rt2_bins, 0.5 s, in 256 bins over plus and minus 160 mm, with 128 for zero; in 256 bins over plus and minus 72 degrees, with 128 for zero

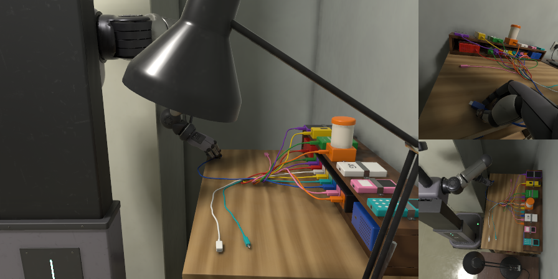R 322 -363 12, 42 -41 -81, -69 -72 1, 4, tips 13 27 104, 13 51 106, 5 37 63, -8 34 55. Base. Camera -808 -350 392, 96 1 -28, 0 -100 -1

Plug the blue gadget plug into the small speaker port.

0 125 120 175 128 127 128 255 129 133 126 129 123 126 128 128 126 128 128 126 128 128 128
